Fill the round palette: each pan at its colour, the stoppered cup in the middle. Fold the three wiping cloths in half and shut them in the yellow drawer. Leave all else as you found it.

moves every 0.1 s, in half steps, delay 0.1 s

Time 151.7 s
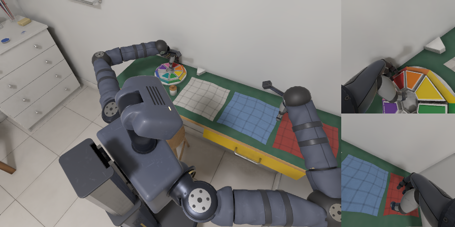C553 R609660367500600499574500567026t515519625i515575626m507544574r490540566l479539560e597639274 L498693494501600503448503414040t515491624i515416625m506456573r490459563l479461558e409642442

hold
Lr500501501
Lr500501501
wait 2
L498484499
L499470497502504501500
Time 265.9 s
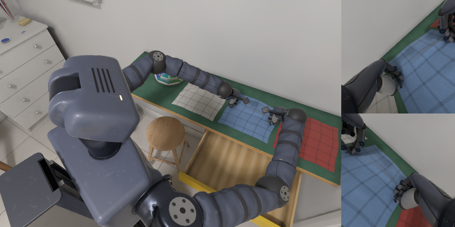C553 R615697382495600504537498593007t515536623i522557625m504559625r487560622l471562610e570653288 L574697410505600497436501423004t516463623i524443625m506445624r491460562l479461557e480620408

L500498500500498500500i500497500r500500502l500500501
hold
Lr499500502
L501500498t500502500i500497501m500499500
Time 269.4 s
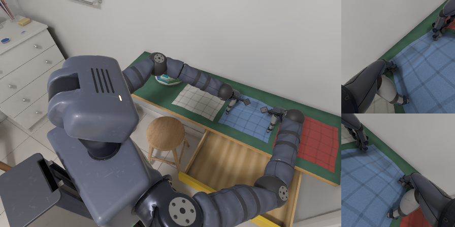C553 R615698382495600505540498592085t515496624i521597626m504596625r487597622l473595607e570653289 L574698410506600498438502422084t515503624i521404625m504403625r488403621l472403606e481622407

L500504500m500501500
hold
L500504500
R500506500t500502500 L500506500t500501501
R500508500
Ri500500499 L500508500
R502510501t500503501m500501500 Lm500501500
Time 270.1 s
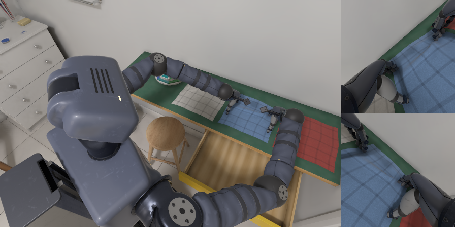C553 R615698382495600504540498592085t515496624i521597626m504596625r487597622l473595607e570653290 L574698410506600498438502422084t515502625i521404625m504403625r488403621l472403606e481622407

L500510500t500499500i500502500r500506500l500505502
R500510500m500502500 Lt500495501i500504501m500502500
Rt500504501i500500501 Lt500490501i500506501m500504500
Rm500502501
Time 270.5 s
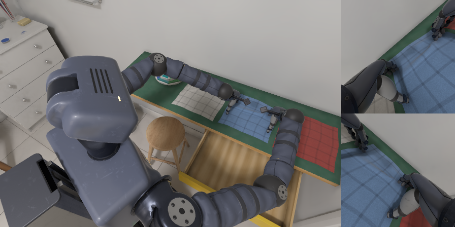C553 R615699383495600504540498592085t515496624i521596625m504596625r487597622l473595607e569653290 L574698410506600497438502422083t515502625i521405625m504403625r488407621l472406607e481622407

hold
Li500501500r500501500
Rm500501500r500497500l500499500 Lt500494500l500501500
Rt501506501i500498500m500499500r500495500l500498501
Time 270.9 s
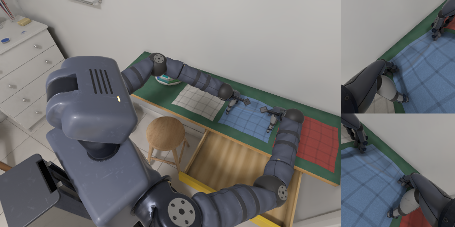C553 R615698382496600504540498592085t515497625i521597626m504596626r487597622l473596607e569653290 L574698409506600497438501422077t515500625i521410626m504405625r488409621l472407608e481622407

R502512501t501510501i500495501m500497500 Lt501491500i500501500m500503500r500501500
R502514501t501512501i500495501 Li500502500l500501501
Rm500497500r500499500l499500500 Lt501489501m500504501r500502500
Ri500497500r500499500 Li500502500r500502500l500502501
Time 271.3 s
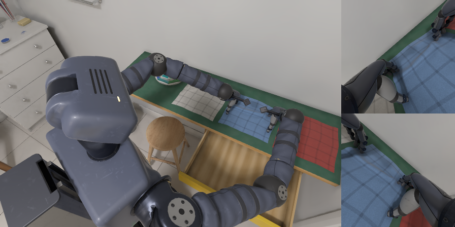C553 R615698382496600504540498592082t515498625i521594626m504596625r487592622l473593608e569653290 L574698409506600497438501422076t515499625i521411626m504406625r488410621l472408608e481622407

Rt500511501i500497500m500497500 L502510504i500502500m500504500
Rm500497500r500499500l500499500
Rt501511501i500497500r500499500 Lt500491500r500501500
Rm500497500 Lt500490500m500503500l500501500
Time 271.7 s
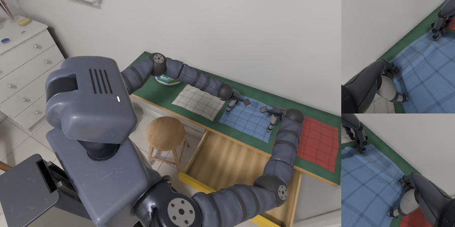C553 R615698382495600504540498592080t515499625i521592626m504595625r488591622l472592608e569653290 L574698409506600497438502422071t515497625i521414626m504408625r488412621l472410609e481622407

Rt501512501m500497500r500499500 Li500501500r500501500
Rt501516501i500496500m500496500 Lt501486500i500504500m500504500r500502500l500501500
Rt501528499i500490500m500493500r500499500l500499501 Lt501475498i500510499m500508499l500501500
Rt502537497i500485500m500490500r500499500 Lt502465495i500514498m500511499r500502500l500502500
Rt502536495i500486499m500490499r500497500l500497501 Lt503465493i500515497m500512499r500506500l500506500
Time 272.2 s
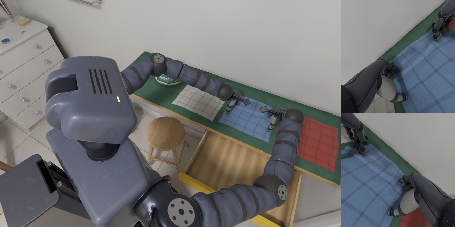C553 R615698382495600503540499592071t515503625i521587626m504591625r488590622l472592608e569653290 L573698409506600497438501422062t515492625i521419626m504412625r488414621l472412609e481622407

R504514505t503534492i500485497m500488498r500491500l500491501 Lt503470491i500517497m500516499r500513500l500513500
Rt503531490i500483496m500483498r500484500l500484500 Lt501490497m500514499r500515500l500514500
Rt501510496i500488497r500483500l500485500 L498506499t499504502i500504500m500511500r500513500l500512500
Rt499495502i500495500m500489500r500487500l500489500 Lt498510504m500509500r500510500l500509500
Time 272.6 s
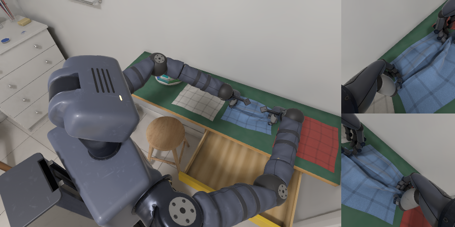C553 R616699383495600504540498592015t518543618i521567624m504578624r488580622l473581610e569653290 L574699411506600498438502422007t518454617i521439623m504426624r488426621l472425609e481622407

Rt498489505i500501501r500491500l500492500 Lt498510504i500498501r500507500l501506500
Rt498489505i500503502m500495501 Lt499508503i500498501m500505500l501504500
R502510494t499492503i500503501r500496500l500496500 L499508497t499506502i500498501r500502500
R500510496t499486503i500508502m500500501r500506500l500506500 Lt500505501i500498501r500502500l500502500
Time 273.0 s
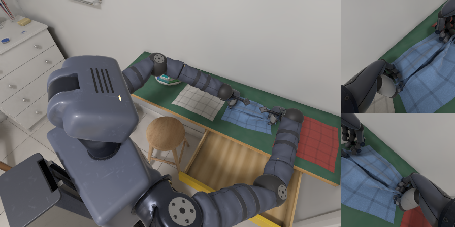C553 R615699383496600505539497592016t516536621i521563624m504571624r488566622l473568609e569654290 L574699410506600498438503422017t516466622i521438624m504431624r488437621l473435609e481622407

Rt499483502i500515501m500507500r500510500l500512500 Lt500504501
R500512496t500485502i500515501m501508501r500510500 Lt500504501m500503500
Rt500485501i501513500m501508501r500506500 L499508497
Rt500484501m500505501 Lt500503501i500499500
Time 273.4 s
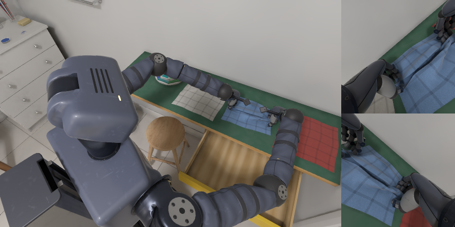C553 R615698383496600505540497592034t515527623i521575625m504576625r488574622l473578609e569653290 L574698410506600498438503422021t515470623i521436625m504431625r488439621l473437609e481622407

Rt499484501i500502500 Lt500504501
Rt499485501i500496500
Rt499486500i500495500
Rt499487500i500496500
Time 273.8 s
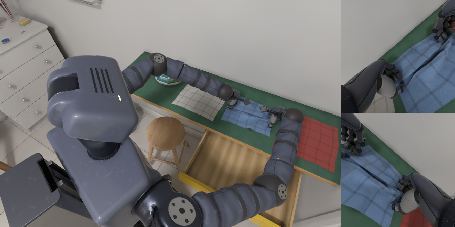C553 R615698383496600504540498592045t515519624i521581625m504578625r488577622l473579609e569653290 L574698410506600498438503422022t515470623i521435625m504431625r488439621l473437609e481622407

hold
Rt500491501m500502500
Rt500493501
Rm500501500
Rt500494501m500499500
Rt500495501m500498500 Li500499501
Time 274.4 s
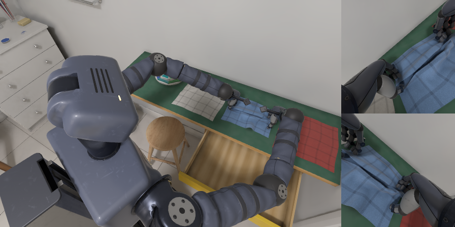C553 R615698383495600504540498592050t515514624i521577625m504579625r488577622l473579609e569653290 L574698410506600498438503422022t515470623i521435625m504431625r488439621l473437609e481622407

Rt500486500i500508500m500506500r500509500l500509500 Lt500505501i500498501m500502501r500499500l500499500
Rt500475498i500516500m500515500r500516500l500516498 Lt499513502i500490502m500493502r499488502l499489501
Rt500464494i500522500m500522500r500519500l499519494 Lt499525502i500478501m500480501r499474502l499477500
Rt501462491i500520499m500521500r500518499l500514494 Lt500530500i500473499m500473500r500470500l500475498
Rt501476491m500516500l499510495 Lt500530499m500475499l500479496
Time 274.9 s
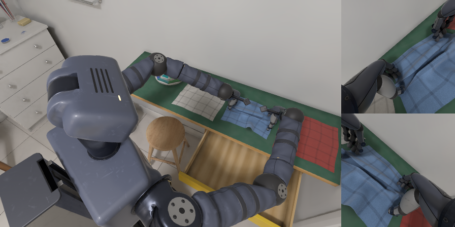C553 R615698383495600504540498592082t515496624i521594626m504592625r487593622l472595607e569653291 L574698410506600498438503421036t515476625i521423627m504426626r487426624l471424611e481622407

Rt500499500m500516500r500508499l500504498 Lt500527497m500485498r501489498l501489497
Rt499511505m499515499l500502499 Lt500522497m500497500r500495499l501494498
Rt499513505m499515498r500503500 Lt500517496
Rt500508503m499513498 Lt500512497m500503500
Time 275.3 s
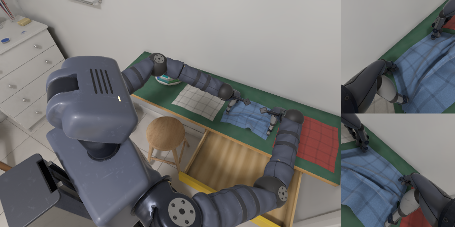C553 R615699382496600505540497592096t515480620i521606624m505602626r487606621l472604602e569654289 L574698410506600498438502422086t515503624i521404625m504401625r488404622l472403606e481622407

Rm499510498
Rt500504502 Lt501506499m499502500
Rm499502500 Lt500504499
Rt501505502m499500500 Lt500503499m499501501
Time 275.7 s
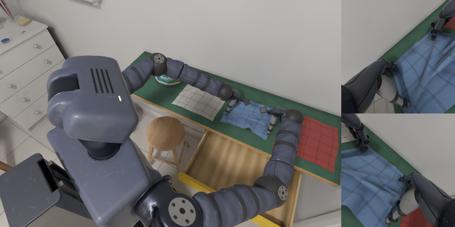C553 R615699383495600504540498592096t515485622i521606624m504614624r487607621l472605602e569654290 L574699410506600498438502422090t515509623i521404625m504403625r487403622l472402606e481622407

Rt501506502m500497501 Lt500502499
Rm500496501 L498506499t500501500
Rt501506502m500494501 Lt501500500
Rt501507502m500493501 Lt501499500
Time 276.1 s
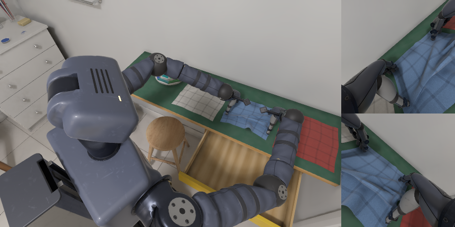C553 R615699383495600504540498592096t515485622i521606624m504614624r487607621l472605602e569654290 L574698410506600498438502422089t515508623i521404625m504403625r487403622l472402606e481622407

Rm500492501 Lt500498500
Rt501507502m500492502
Rt501507502m500492502 Lt500497501m500503501
Lt500497501
Rm500492502 Lt500496501
hold
Rm501493501 Lt500496501
Rt500505501m501493501 Lm499504500
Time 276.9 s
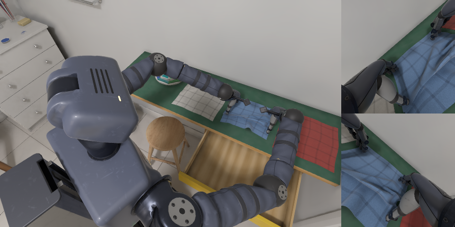C553 R615699383496600504540498592096t515489623i521606624m504607625r487607621l472605602e569653290 L574698410506600498438502422086t515504624i521404625m504403626r487403622l472402606e481622407

Rt500505501 Lt500496501
Rt500506501
Lt501495500m500504500
hold
hold
hold
Rt500502500 Lt500497501
Rt500501500m500494501
Lm500504500
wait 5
Lt499498500
Rm500494502 Lm500502500
hold
Lt499498501m500502501
Rm500495501
hold
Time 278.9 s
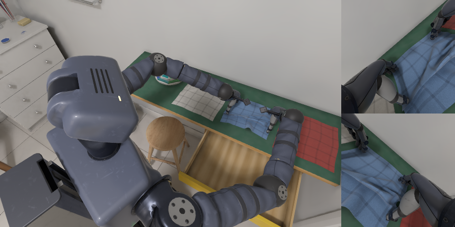C553 R616699383496600505540497592096t515491623i521606624m504606626r487607621l472605602e569654290 L574698410506600498438502422083t515502624i521404625m504404625r487403622l472402606e481622407

hold
Lt499499500
Rm500495500 Lm500501500
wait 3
Lt499500499
Rm500496501
hold
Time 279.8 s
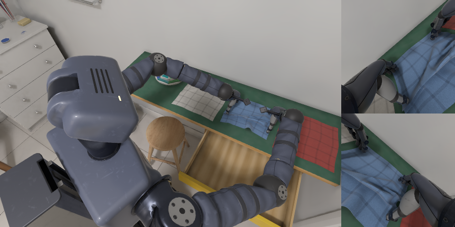C553 R616699383496600505540497592096t515491623i521606624m504606625r487607621l472605602e569654290 L574698410506600498438502421083t515502624i521404625m504404625r487403622l472402606e481622407

hold
Lm500501500
Lt498499500m500501500
Lm500500501
Lm500500501
hold
Lt499500501
Lm500500499
hold
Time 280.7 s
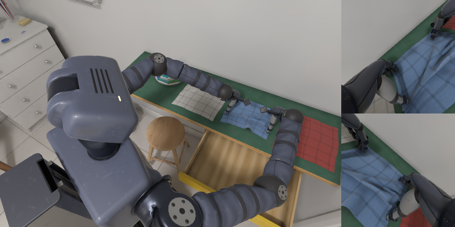C553 R615699383496600505540498592096t515491623i521606624m504606625r487607621l472605602e569654290 L574698410506600498438502421083t515502624i521404625m504404626r487403622l472402606e481622407

hold
Lm500499500
hold
Rt501501500
Lt499501499
Lm500500501
hold
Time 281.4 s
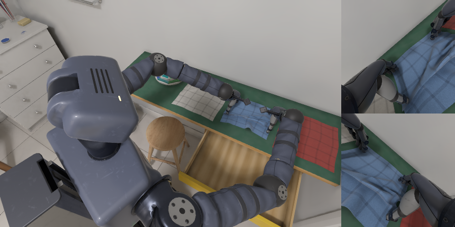C553 R616699383496600505540497592096t515491623i521606624m504606625r487607621l472605602e569654290 L574698410506600497438502422083t515502625i521404625m504404625r487403622l472402606e481622407

Lt499501500
hold
Lt499501500
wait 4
Lt500502499m500499500
hold
Lt500502500
hold
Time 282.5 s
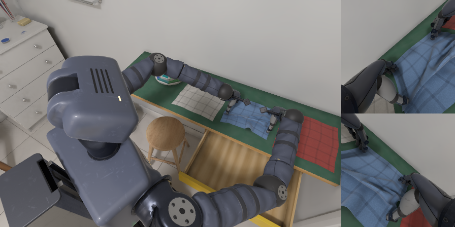C553 R616699383496600505540497592096t516491623i521606624m504606625r487607621l472605602e569654290 L574698410506600498438502421084t515503624i521404625m504404625r487403622l472402606e481622407

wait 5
Lm500498500
Rm501496501
hold
hold
hold
Rm500496501
Lm501498501
Rt500501500 Lt500503499
hold
Lm500498500
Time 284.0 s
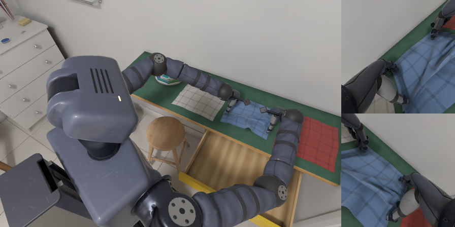C553 R616699383496600505540497592096t516491623i521606624m504606625r487607621l472605602e569654290 L574698410506600498438502421084t515503624i521404625m504404626r487403622l472402606e481622407

Rt500502501
hold
R501508498 L500504500t499501500
R501502498t500501500m500496501 L500500500t499500500
R501496498 L502492501
R501488498 L502486501
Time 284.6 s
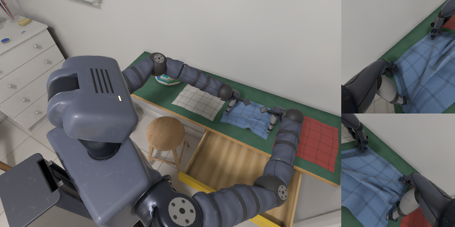C553 R616699383496600504540498592096t516491623i521606624m504606625r487607621l472605602e569653290 L574698410506600498438502421085t515504624i521404625m504403625r487403622l472402606e481622407

R499484497t500497500 L500482500t500499500
R498482499m500502499 L498484499m500501499
R500484500t500497500m500503499 L498486499
Rm500503499 Lm500501500
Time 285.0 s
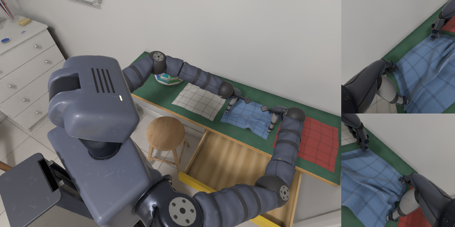C553 R616696382495600504540498592096t515490623i521606624m504603626r487607621l472605602e570653289 L574696410506600498438502422085t514503624i521404625m504402626r487403622l472402606e481620407

hold
hold
hold
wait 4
R494498494503500499500t499510501i500491501m500494500r500494500l500497502 L495498492501500498500t501493500i500506500m500505500r500505500l500502501
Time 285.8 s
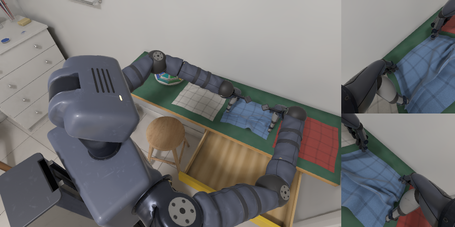C553 R616695383495600504540498592096t516488623i521606624m504606625r487607621l472605602e570652289 L574694410506600498438502422084t514503624i521404625m504403625r487403622l472402606e480620407

R490496489507500497500t499517501i500484501m500487500r500487500l500491505 L491496485505500496500t501486500i500513500m500512500r500512500l500508503
R488496485509500496500t500515501i500486500m500487500r500487500 L488496481506500494500t500486500i500513500m500512500r500512500l500509503
R487496483508500498500t500513500i500488500m500488500r500488500l500491504 L487496480506500494500t500487500i500512500m500512500r500512500l500509502
R486496484507500497500t500513500i500487500m500488500r500487500l500490503 L487498480508500495500t500495500i500505500m500505500r500505500l500507501
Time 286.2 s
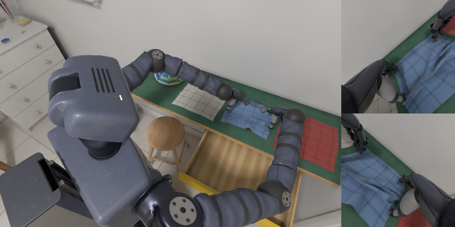C553 R614694381497600507540495592079t515501624i521592625m504596625r487597621l472599605e571654284 L573694408508600500438505422065t515493624i521414625m504412625r487412622l472408608e480619408

R486496484507500497500t500506500i500489500m500488500r500488500l500490502 L487498480508500495500t500497500i500504500m500505500r500505500l500505500e501486498
R486496484508500498500t500505500i500495500m500490500r500494500l500493501 L487496480506500494500m500501500r500507500l500507500
R486496484509500496500t500503500i500498500m500495500r500495500l500495500 L487496480506500494500t501488499i500507499m500504499l500508500
R486496484508500495500m500497500r500496500l500495500 L487498480505500496500t500496500i500502500m500502500l500505500
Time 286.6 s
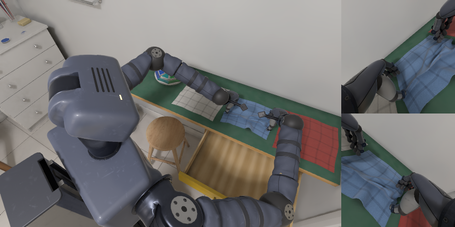C553 R611693378499599514540488591051t515513624i521578625m504580625r487581621l472585609e571657277 L570693403513599506439512422048t515485624i521422625m504421625r487422622l472419609e479616409

R486496484507500497500i500498500m500499500l500496500 L488498478505500496500t501486498i500508499m500506499r500504500l500505500e499506502
R486498484508500498500t501511498i500493499m500496499 L488496478508500495500t499505501i500497501m500500501r500497500l500497500e498514503
R488496485508500498500t500504500i500498500m500499500 L487498480508500495500e498514503
R486498484507498497500t500498500i500502500m500501500 L488496481506500494500e499506502
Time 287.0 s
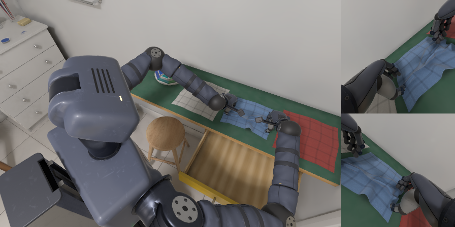C553 R609692374502598520539481590042t515518624i521575625m504576625r487578621l472580609e570660269 L567692399516598510439518423033t516475623i521428625m504425625r487427622l472424609e478617409

R488500485507500497500 L488500481506500494500
R490508489506500499500 L491508485
R496514495 L492514490503500499500
R498514499 L498514496
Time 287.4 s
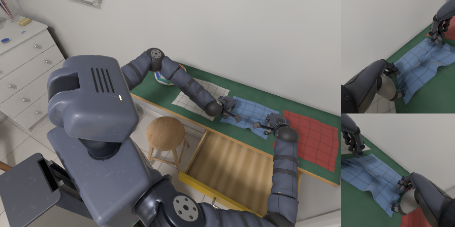C553 R606692372504597524539477589045t515517624i521576625m504577625r487578621l472580609e570661264 L565692395520597514440523424045t515483625i521423626m504423626r487423622l472421609e479619409

R499510502501500498500 L500512500
hold
R498502499500500500500
R498500499
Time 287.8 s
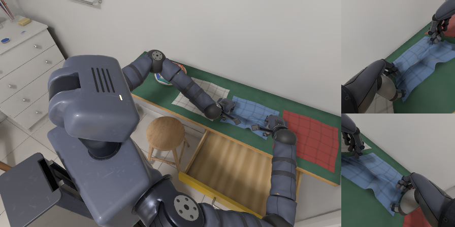C553 R606695372504597525538475589045t515517624i521577625m504577625r487578621l472580609e569662263 L565695395519597515440524424045t515483625i521423626m504423626r487423622l472421609e479620409

hold
hold
R500504500 L500504500
R500510500 L500510500
R500512500 L498512499
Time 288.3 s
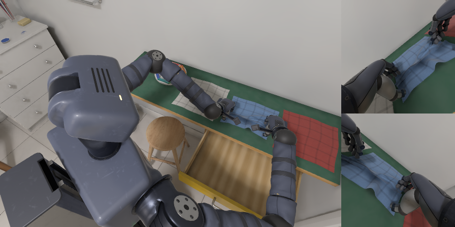C553 R606696371504597525538476589045t515517624i521577625m504577625r487578621l472580609e569663263 L565695395519597515440524424045t515483625i521423626m504423626r487423622l472421609e479620409

R500510500 L498510499
L498508499
R500506500 L500506500
hold
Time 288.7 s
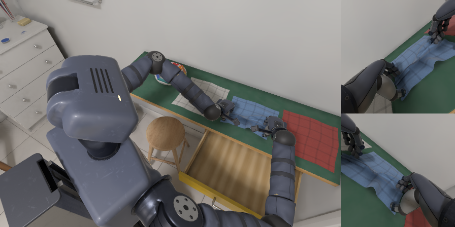C553 R606697371504597525538475589045t515517624i521577625m504577625r487578621l472580609e569663263 L565697394520597515440524424043t515481624i521423626m504423626r487423622l472421609e479621409

Rt500499501 Lt501503500
hold
R499506494 L498506496t501503500
R498506489 L494506491t501503500
R495506485 L491506487t501504500
R494506480 L488504485t501506501
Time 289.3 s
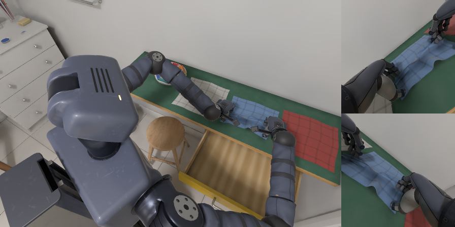C553 R605697371504597525538476589042t515520624i521577625m504577625r487578621l472580609e569663262 L564697394519597515440524424042t515480624i521423626m504423626r487423622l472421609e479622409

R493504477t500494500 L486502481t500508501
R493504477t499492500 L486502481t500509501e503498499
R493504477t499491500 L487504483t500509501e504496498
R495504478t499491501 L487504483t500509501e504498498
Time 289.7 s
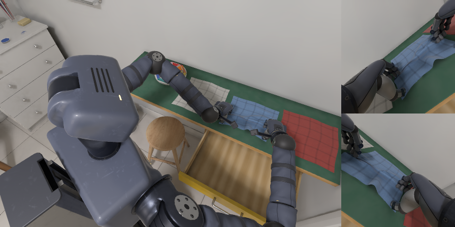C553 R604697367504597525538475589041t516521624i521577625m504577625r487578621l472580609e568663258 L562697391520597515440524424042t516480624i521423626m504423626r487423622l472421609e479621409

R495504478 L486504481t499509501e503502499
R494504475t499491501 L486506481e503504499
R494506475 L486506481t499509500e499498497
R493506477 L486506481t499510500
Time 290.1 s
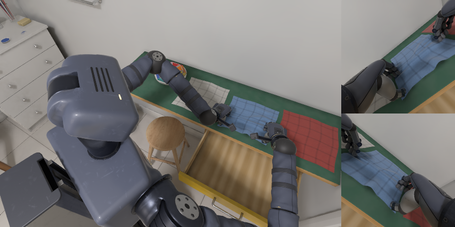C553 R603697362504597525538475589043t515519624i521577625m504577625r487578621l472580609e568663253 L559697388520597515440524424043t516481624i521423626m504423626r487423622l472421609e479621409

R494506480t499491500 L487506483t499510500
R496506483 L491506485t499510500
hold
R500506493t499491500
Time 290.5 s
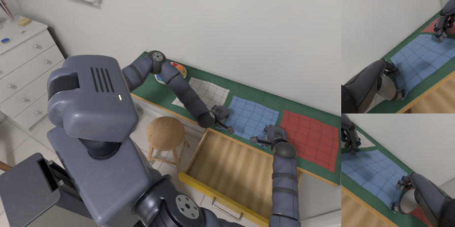C553 R602697359504597525538475589044t515518624i521577625m504577625r487578621l472580609e567662249 L557697385520597515440524424044t515483624i521423626m504423626r487423622l472421609e480621408

hold
Rt498491501 Lt500509501
R499504497t498486500i500505500m500505500r500505500l500505500 L498504496t500514501i500496500m500496500r500495500l500495500
R502494501t498484500i500507500m500506500r500506500 L498492499t500518500i500493499m500494499r500493500l500493500
